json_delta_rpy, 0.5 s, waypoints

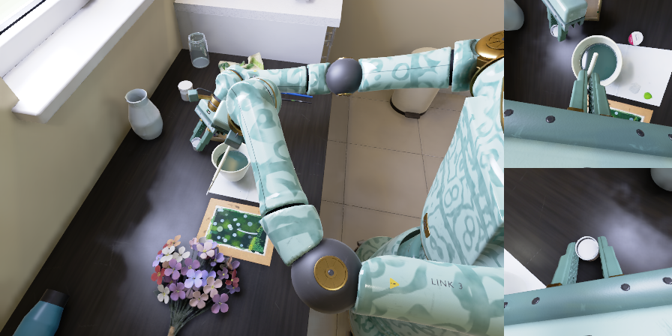R 788 -138 24, 45 47 -76, 72 -69 0, 28. L 645 -48 170, 32 -34 -89, -93 7 -36, 4. Camera 490 400 696, 14 -58 -80, -97 -22 -1

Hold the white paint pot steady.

{"right": {"position": {"x": 0.6, "y": 0.0, "z": -0.9}, "grip": 0.24}, "left": {"position": {"x": 87.6, "y": -18.8, "z": 32.6}, "rotation": {"roll": -29.6, "pitch": 5.8, "yaw": 12.3}, "grip": 0.00}}
